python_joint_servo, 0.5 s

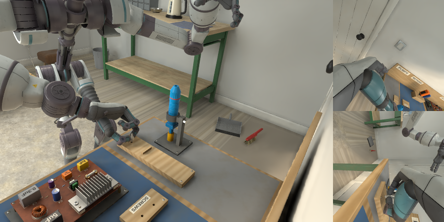R joints 134 57 -120 121 20 -2 0, 714 -68 33, 76 30 -57, -31 95 10, 0, tips 25 42 134, 27 69 136, 9 55 83. L joints 76 61 2 126 77 -81 104, 667 300 401, 36 -84 -40, -83 -48 27, 119, tips 21 14 152, 30 -130 154, 6 -130 154. Torso joints 289. Camera 1217 -395 488, -64 58 -50, 64 77 8
right.servo_j([2.332, 0.990, -2.094, 2.107, 0.347, -0.041, -0.008])
right.gripper.move(0.000)
right.move_thumb(0.025, 0.042, 0.134)
right.move_index(0.027, 0.069, 0.136)
right.move_middle(0.009, 0.055, 0.083)
left.servo_j([1.332, 1.072, 0.030, 2.196, 1.350, -1.415, 1.815])
left.gripper.move(0.119)
left.move_thumb(0.021, 0.014, 0.152)
left.move_index(0.030, -0.130, 0.154)
left.move_middle(0.006, -0.130, 0.154)
torso.move(0.289)

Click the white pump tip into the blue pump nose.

right.servo_j([2.311, 0.993, -2.083, 2.105, 0.340, -0.043, -0.013])
right.move_thumb(0.025, 0.046, 0.133)
right.move_index(0.028, 0.066, 0.134)
